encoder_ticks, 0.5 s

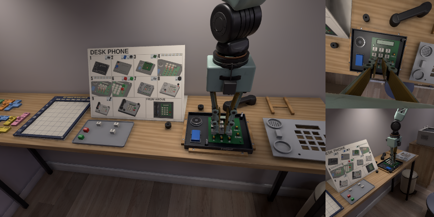R joints 56 44 115 0 20 34, 413 -580 58, 0 0 -100, -100 0 0, 17. Torso joints 158. Camera 480 -83 520, 21 -77 -61, -98 -18 -11
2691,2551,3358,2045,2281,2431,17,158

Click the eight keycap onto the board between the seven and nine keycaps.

2690,2550,3359,2045,2281,2431,32,158
